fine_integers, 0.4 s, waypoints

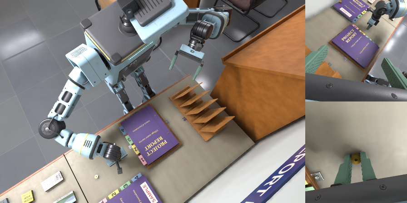R 392 -431 12, 0 0 -100, -15 -99 0, 19. L 383 57 400, 20 -74 -65, -94 -34 9, 110. Base. Camera 672 -402 1195, -32 28 -90, 69 72 -2
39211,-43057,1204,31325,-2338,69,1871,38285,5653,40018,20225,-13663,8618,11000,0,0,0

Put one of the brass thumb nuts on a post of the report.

39124,-43231,2004,31256,-2060,100,0,38321,5583,40036,20232,-13666,8616,11000,-7,-21,-2
